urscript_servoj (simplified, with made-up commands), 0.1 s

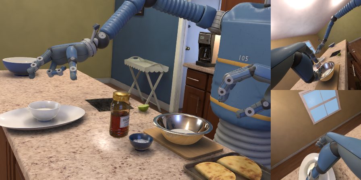R joints 110 27 32 73 2 16 22, 1013 -262 1095, 52 64 -56, 78 -63 0, 154, tips 26 -16 197, 42 166 199, 11 166 200, -19 64 106. L joints 56 86 108 112 -10 -32 -96, 585 328 1096, 33 -55 -77, -39 66 -64, 49, tips 27 -37 198, 37 -112 200, 7 -112 199, -22 -113 194. Torso joints 359. Camera 1380 940 1352, -53 -81 -24, -84 53 7
right: servoj([1.9175, 0.4714, 0.5575, 1.2731, 0.0413, 0.2815, 0.3762])
right: rq_move(0)
right: set_thumb([0.026, -0.016, 0.197])
right: set_index([0.042, 0.166, 0.199])
right: set_middle([0.011, 0.166, 0.200])
right: set_ring([-0.019, 0.064, 0.106])
left: servoj([0.9763, 1.5043, 1.8845, 1.9529, -0.1735, -0.5539, -1.6835])
left: rq_move(174)
left: set_thumb([0.027, -0.037, 0.198])
left: set_index([0.037, -0.112, 0.200])
left: set_middle([0.007, -0.112, 0.199])
left: set_ring([-0.022, -0.113, 0.194])
set_torso([0.359])

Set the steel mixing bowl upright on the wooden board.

halt
